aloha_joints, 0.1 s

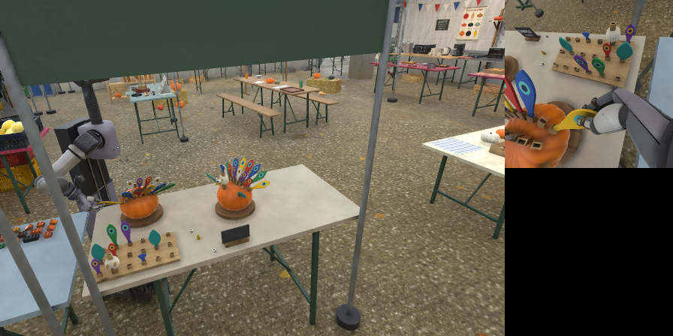R joints 133 139 68 110 -88 -85 66, 291 -436 195, 38 79 -48, 40 -61 -68, 0, tips 13 33 105, 20 44 106, 5 45 105, -9 36 47. Torso joints 825. Base. Camera 1239 -1516 936, -16 89 -43, 99 15 -5
[2.323, 2.422, 1.195, 1.925, -1.539, -1.477, 1.151, 0.00, 0.013, 0.033, 0.105, 0.020, 0.044, 0.106, 0.005, 0.045, 0.105, -0.009, 0.036, 0.047, 0.825, 0.000, 0.000, 0.000]

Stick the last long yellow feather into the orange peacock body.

[2.303, 2.424, 1.180, 1.944, -1.537, -1.445, 1.161, 0.00, 0.019, 0.067, 0.085, 0.015, 0.025, 0.097, 0.004, 0.029, 0.096, -0.009, 0.036, 0.047, 0.826, 0.000, 0.000, 0.000]
